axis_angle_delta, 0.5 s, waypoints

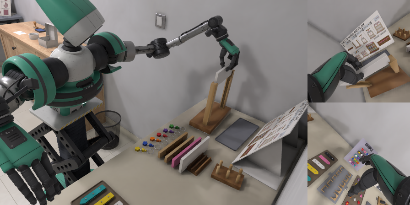R 415 -435 316, 0 0 -100, 100 0 0, 96, tips 15 -12 123, 21 106 124, 4 106 125, -13 107 122, -28 104 102. L 561 484 317, 0 4 -100, -100 8 1, 7, tips 15 -32 124, 24 -55 125, 7 -55 126, -10 -43 56, -22 -42 51. Base. Camera 793 -609 738, -42 74 -52, 85 53 6

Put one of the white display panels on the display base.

right position: 0.0 0.0 0.0
left position: 0.1 0.0 -8.4; rotation: -0.25 -0.78 -0.57 0.8; gripper: 0.0; thumb: 0.2 -1.7 -0.5; index: -0.2 0.9 -0.3; middle: -0.1 0.9 -0.4; ring: 0.0 0.1 0.0; little: 0.0 0.0 0.0
base: 0.0 0.0 0.0
